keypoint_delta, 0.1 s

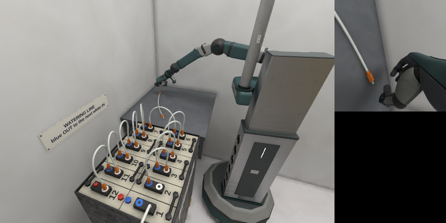R -57 564 1290, 0 87 50, -100 1 -2, 14, tips 17 26 106, 17 68 108, 6 44 74. Base. Camera 1479, 0 54 84, 100 1 0

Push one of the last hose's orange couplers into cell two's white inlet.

R492532499492489519483488514t500500500i500500500m500500500 B500500500
